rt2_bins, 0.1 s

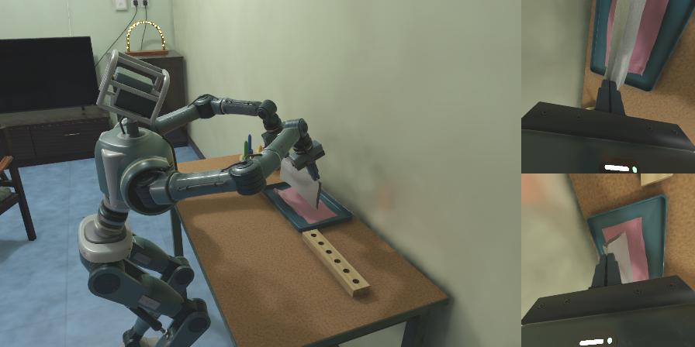R 609 -223 980, 42 1 -91, -91 0 -42, 2. L 600 4 978, 41 0 -91, -91 0 -41, 1. Base. Camera -61 -1359 1613, 34 84 -43, 93 -37 1

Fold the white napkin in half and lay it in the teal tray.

0 144 127 124 128 122 129 255 144 127 125 128 120 129 254 128 128 128
